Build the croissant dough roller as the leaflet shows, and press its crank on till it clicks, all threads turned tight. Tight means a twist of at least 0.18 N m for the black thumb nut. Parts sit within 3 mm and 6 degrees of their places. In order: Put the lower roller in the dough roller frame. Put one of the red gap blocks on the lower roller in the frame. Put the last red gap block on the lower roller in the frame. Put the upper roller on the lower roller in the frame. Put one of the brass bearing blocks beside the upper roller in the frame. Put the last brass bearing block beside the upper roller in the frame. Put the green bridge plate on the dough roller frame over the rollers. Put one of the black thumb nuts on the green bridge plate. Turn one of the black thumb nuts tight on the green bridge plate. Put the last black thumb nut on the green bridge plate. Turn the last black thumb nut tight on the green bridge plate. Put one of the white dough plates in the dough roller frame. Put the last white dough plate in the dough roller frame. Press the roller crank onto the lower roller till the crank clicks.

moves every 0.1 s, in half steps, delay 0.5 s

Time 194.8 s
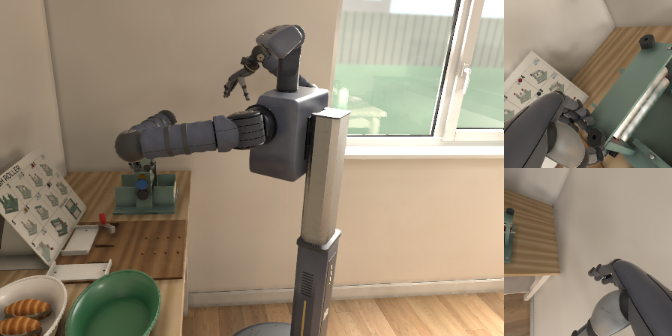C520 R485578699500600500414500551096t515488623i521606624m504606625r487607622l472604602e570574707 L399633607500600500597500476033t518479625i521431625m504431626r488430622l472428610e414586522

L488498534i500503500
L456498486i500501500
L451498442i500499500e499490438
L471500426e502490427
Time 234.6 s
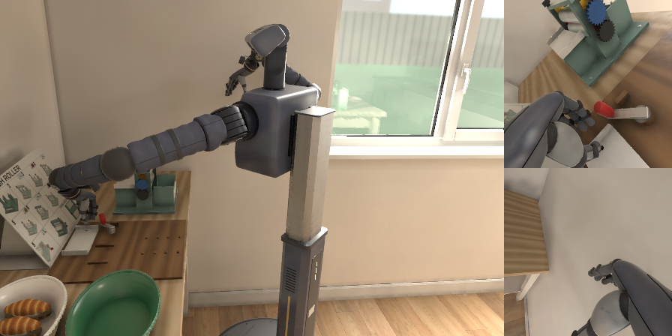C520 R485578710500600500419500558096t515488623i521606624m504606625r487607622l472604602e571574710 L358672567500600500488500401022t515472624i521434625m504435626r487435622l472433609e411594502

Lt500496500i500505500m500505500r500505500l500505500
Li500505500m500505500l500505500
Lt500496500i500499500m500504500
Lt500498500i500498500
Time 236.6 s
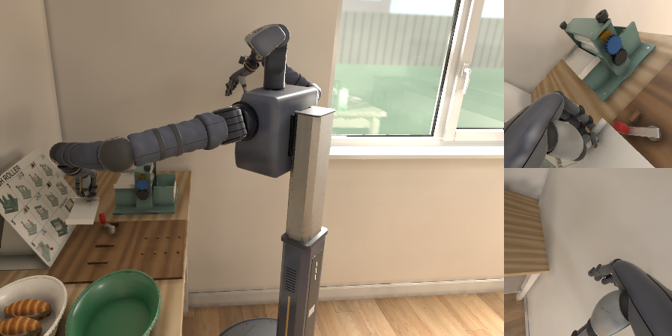C520 R485578710500600500419500558096t515488623i521606624m504606625r487607622l472604602e571574710 L362646573499600500488500401000t518460623i521444626m503450624r488454620l473451609e412582497

L547440573e481480534
L547442575t503460474m503513493r500502499e478478544
L549446577500502500500e477480550
L550456579
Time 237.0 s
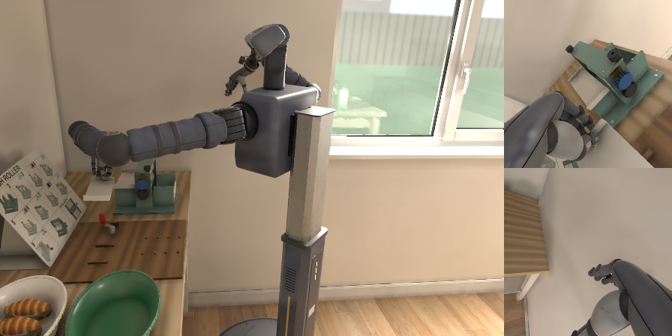C520 R485578710500600500419500558096t515488623i521606624m504606625r487607622l472604602e571574710 L371634587500600500487500401000t517460623i521444626m502450624r488454621l473451609e410580499

L554468584
L555482586
L555494588
L555498588e486492579
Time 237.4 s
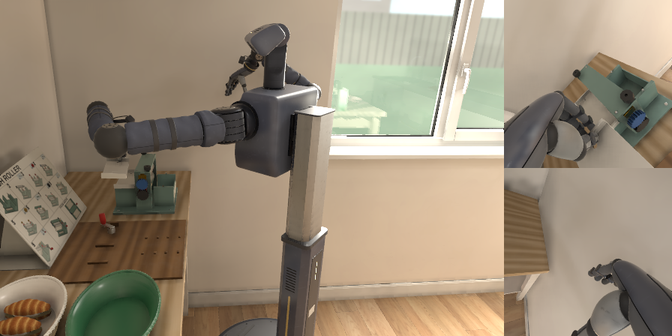C520 R485578710500600500419500558096t515488623i521606624m504606625r487607622l472604602e571574710 L382619605500600500487500401000t517460623i521444626m504450624r488454621l473451609e404576510

L555498588e490488579
L555498588e493490584
L557504588500502500500t501460474i498529484m500513493r501501500e499494587
L554516584
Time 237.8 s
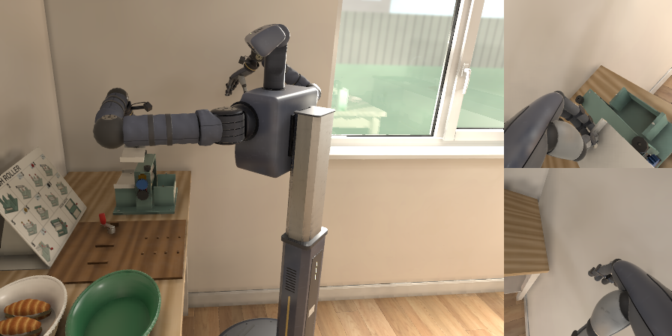C520 R485578710500600500419500558096t515488623i521606624m504606625r487607622l472604602e571574710 L394613624500600500487500401000t517460623i521444626m505450625r487454621l473451609e400574525

L545534572
L530566546
L514590520
L503602504e505546509
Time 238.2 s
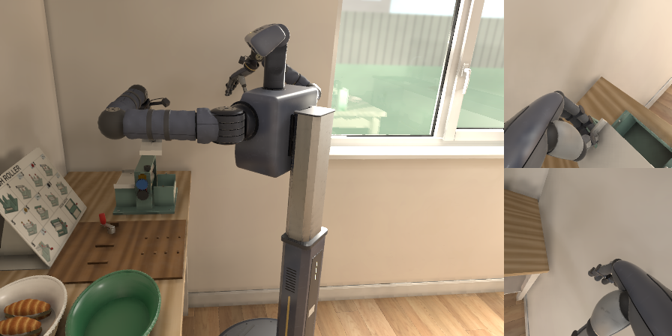C520 R485578710500600500419500558096t515488623i521606624m504606625r487607622l472604602e571574710 L406613643500600500486499401000t517460623i521444626m505450625r487454621l473451609e399572543

L502602500e505544505
L502584502e505536505
L502560502e505530505
L502528502
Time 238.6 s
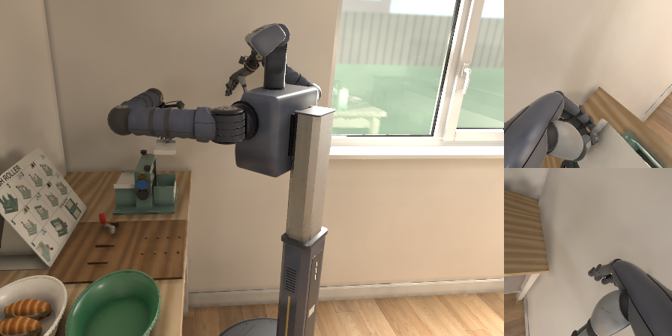C520 R485578710500600500419500558096t515488623i521606624m504606625r487607622l472604602e571574710 L415624657500600499486499401000t517460623i521445626m504449625r488453622l473451609e400579554

L502510500
hold
hold
L495504495506504497500
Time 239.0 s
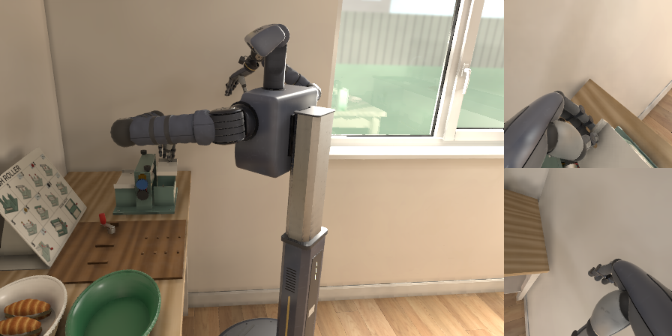C520 R485578710500600500419500558096t515488623i521606624m504606625r487607622l472604602e571574710 L415644657500600500486500401000t517460623i521445626m504449625r488453622l473451609e401587555

L489512493511508495500t501460475i497530484m501514492r500503498
L487520492508506497500
L492522497504504499500
L496522498502502498500
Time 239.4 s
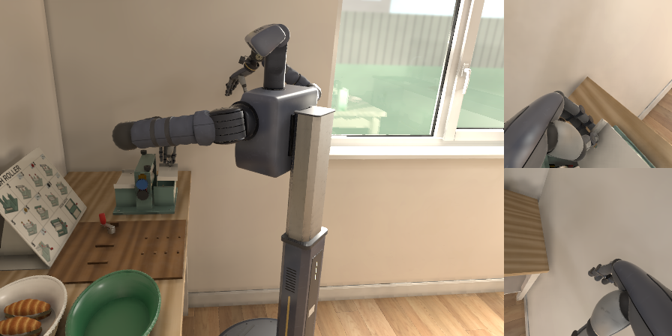C520 R485578710500600500419500558096t515488623i521606624m504606625r487607622l472604602e571574710 L415647657500600500486500401000t517460623i521445626m504449625r488453622l473451609e402588555

L500518500
L498510500502496500500
L498510498502492500500
L499506496502492500500
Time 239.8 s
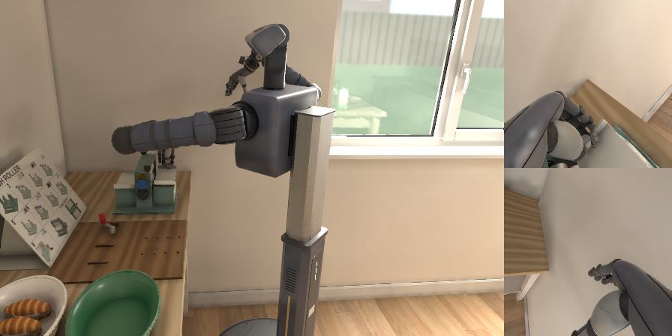C520 R485578710500600500419500558096t515488623i521606624m504606625r487607622l472604602e571574710 L413649657502600505482506402000t516460623i521445626m503450625r487453621l473451609e402591552

L501502496502494500500
Lt500460475i497530483m502515491
L504498497500504500500
L506498497500508500500
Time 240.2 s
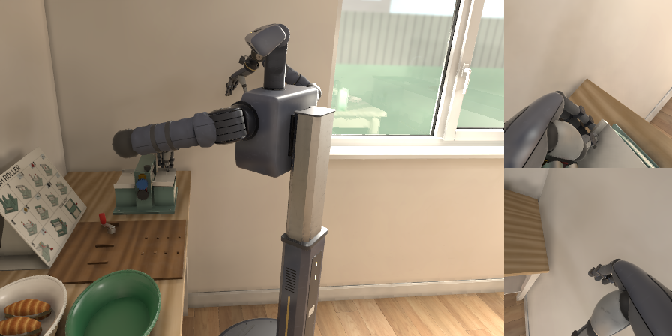C520 R485578710500600500419500558096t515488623i521606624m504606625r487607622l472604602e571574710 L413653657502600508483508402000t516460623i521445626m503449625r487453621l473451609e402594551

L504500499500510500500m501514492
L504500499502510500500
L504498499502508500500
L502498498500508500500m502515491r501502499
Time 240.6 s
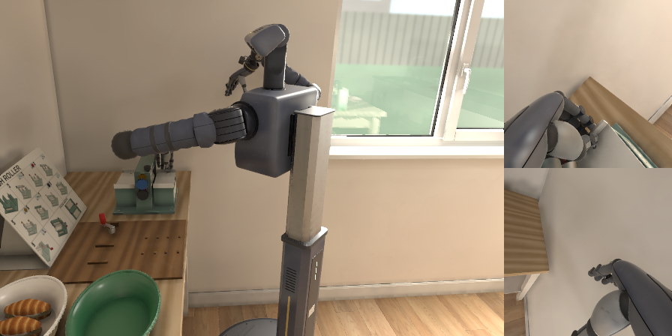C520 R485578710500600500419500559096t515488623i521606624m504606625r487607622l472604602e571574710 L413653657502600509486509401000t516460623i521445626m504449625r487452622l473451609e402594550

L500498498500508500500
hold
L502498496502500500500i498531482m500513492
hold
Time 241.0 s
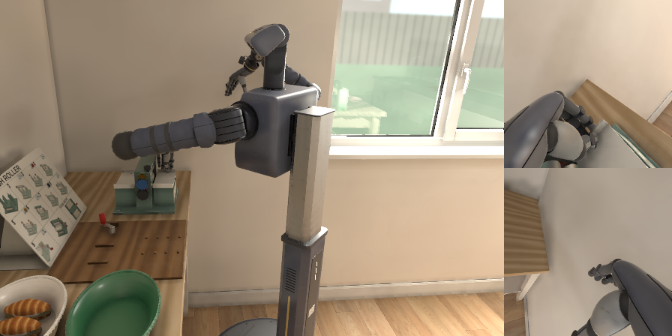C520 R485578710500600500419500558096t515488623i521606624m504606625r487607622l472604602e571574710 L413653657502599510479510403000t516460623i521445626m503450625r487453621l473451609e402594550

hold
L502498498494496499500m499512493
L502498500490490499500e498484516
L498500500494486499500t500461476i498531482m500514492
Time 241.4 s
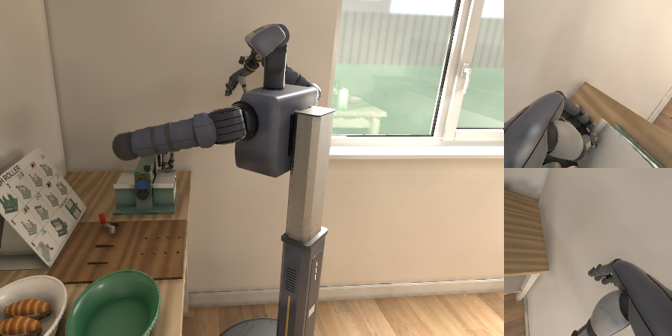C520 R485578710500600500419500558096t515488623i521606624m504606625r487607622l472604602e571574710 L413653657503599511476511404000t516460623i521445626m505450625r488454621l473451609e402595550

L494500497500484500500m504516490
L497500496502484500500
L499500494502488500500m501514491
L503500494500498500500
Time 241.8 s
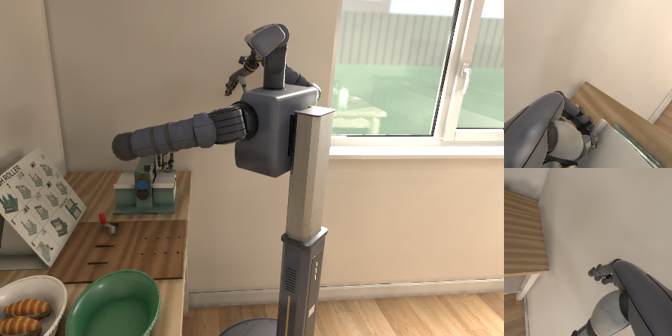C520 R485578710500600500419500558096t515488623i521606624m504606625r487607622l472604602e571574710 L413653657503600509479509403000t515460623i520445626m502450625r488453621l473451609e402593552

L507498495500508500500m502516490r501505498
L506498497502514500500
L504500499502516500500e499496504
L504500501500516500500
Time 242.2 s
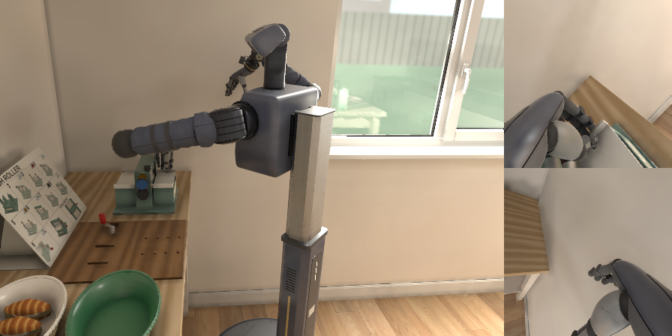C520 R485578710500600500419500558096t515488623i521606624m504606625r487607622l472604602e572574710 L413653657502600509490509401000t515460623i521445626m504449625r487451622l473451609e402593550

L502500500500516500500
L500500500500516500500r500501500
L500500498502516500500
L501500496502508500500
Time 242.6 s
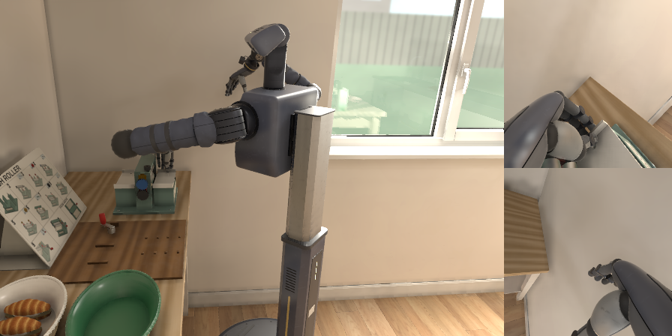C520 R485578710500600500419500559096t515488623i521606624m504606625r487607622l472604602e571574710 L413653657502599510484510402000t515460623i521445626m503449625r487452622l473451609e402593550

L503498494502498500500m502513492r501503498
hold
hold
Lt499461476i498532481m502514491
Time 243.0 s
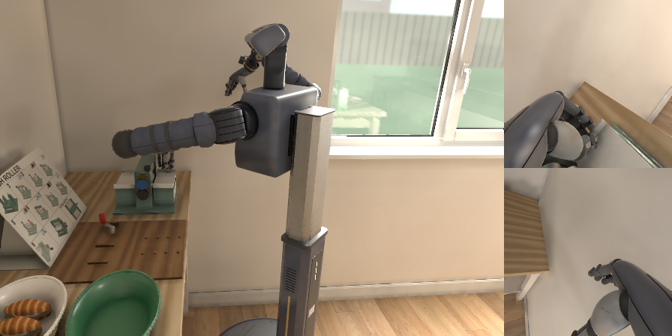C520 R485578710500600500419500558096t515488623i521606624m504606625r487607622l472604602e571574710 L413653657503599510473510404000t516460623i521445626m504450625r488454621l473451609e402594551

hold
hold
L502492496m500512492
L502486496
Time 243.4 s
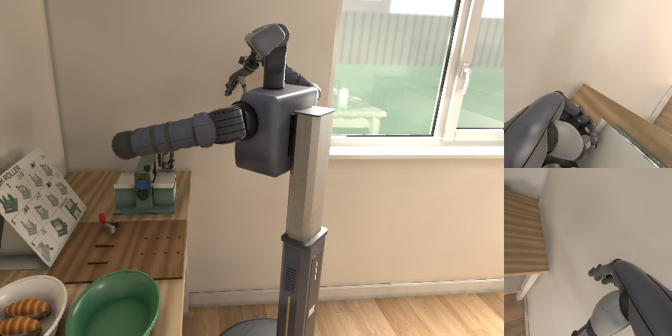C520 R485578710500600500419500558096t515488623i521606624m504606625r487607622l472604602e571574710 L413653657503599511473512404000t516460623i521444626m503450625r488455621l473451609e402594551

L502482496
L502482496
L501488496m499512493
hold
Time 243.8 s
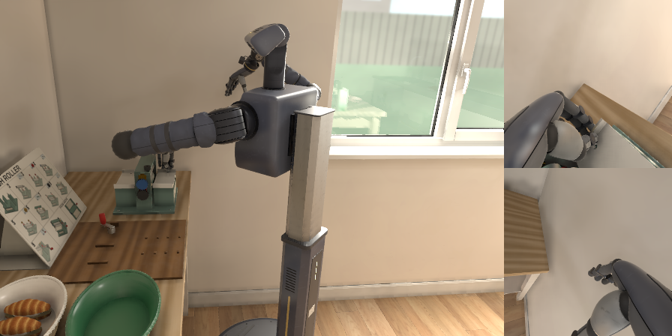C520 R485578710500600500419500559096t515488623i521606624m504606625r487607622l472604602e571574710 L413653657503599511473512404000t516460623i521444626m505450625r488455621l473451609e402594551

hold
Lm497511494
L498500498498500500500
L498502500494498499500
